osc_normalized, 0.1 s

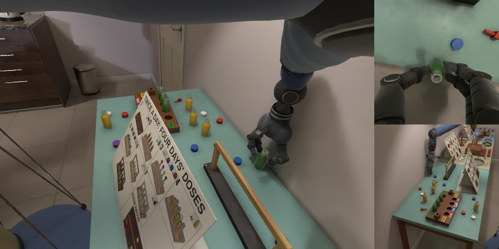R 846 -519 66, 7 -1 -100, 19 98 0, 40, tips 0 -31 176, 15 31 177, -15 31 177. Camera 337 -680 543, 51 59 -62, 79 -62 6

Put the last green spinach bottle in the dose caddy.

[-0.003, 0.005, -0.008, 0.000, 0.000, 0.000, 0.40, 0.000, 0.000, 0.000, 0.000, 0.000, 0.000, 0.000, 0.000, 0.000]
